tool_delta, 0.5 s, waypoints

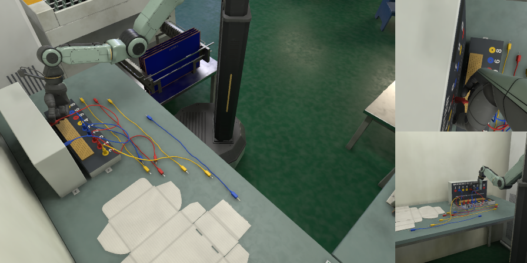R -566 850 729, 13 50 -86, -22 86 47, 8, tips 22 38 129, 23 76 131, 8 53 89, -14 48 79. Base. Camera 1761, 0 78 63, 100 0 0

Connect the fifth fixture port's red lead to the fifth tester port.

R485503495500500500499t500499500i500500500m500500500r500500501
